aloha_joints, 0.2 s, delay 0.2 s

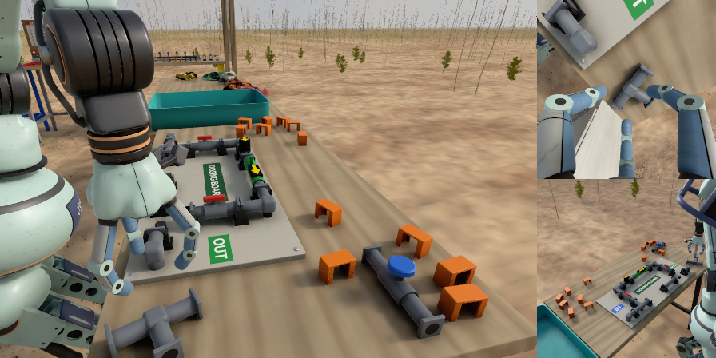R joints 70 32 96 12 50 4, 167 -490 926, 0 1 -100, 16 -99 -1, 65, tips 0 -41 146, 35 20 147, -35 20 147. Torso joints 251. Base. Camera 151 -844 1197, 43 79 -43, 88 -48 -1
[1.216, 0.559, 1.682, 0.202, 0.868, 0.065, 0.46, 0.000, -0.041, 0.146, 0.035, 0.020, 0.147, -0.035, 0.020, 0.147, 0.251, 0.000, 0.000, 0.000]

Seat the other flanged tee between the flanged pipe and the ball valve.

[1.231, 0.649, 1.625, 0.208, 0.831, 0.119, 0.46, 0.000, -0.040, 0.146, 0.035, 0.020, 0.147, -0.035, 0.020, 0.147, 0.251, 0.000, 0.000, 0.000]
